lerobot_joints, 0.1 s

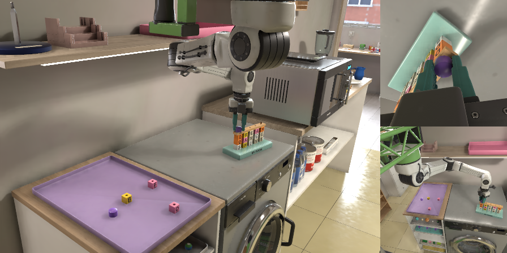R joints 13 79 104 77 -82 -74 138, 636 -430 127, 0 0 -100, 77 64 0, 25. Torso joints 580. Base. Camera -82 704 624, 62 -70 -35, -74 -67 3
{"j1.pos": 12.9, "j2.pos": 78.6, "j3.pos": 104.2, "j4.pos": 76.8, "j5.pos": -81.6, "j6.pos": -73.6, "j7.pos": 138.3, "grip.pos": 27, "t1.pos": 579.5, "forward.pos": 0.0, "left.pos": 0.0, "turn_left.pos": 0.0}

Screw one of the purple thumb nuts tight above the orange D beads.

{"j1.pos": 13.0, "j2.pos": 79.1, "j3.pos": 104.7, "j4.pos": 77.0, "j5.pos": -81.7, "j6.pos": -73.2, "j7.pos": 155.8, "grip.pos": 16, "t1.pos": 579.6, "forward.pos": 0.0, "left.pos": 0.1, "turn_left.pos": 0.0}
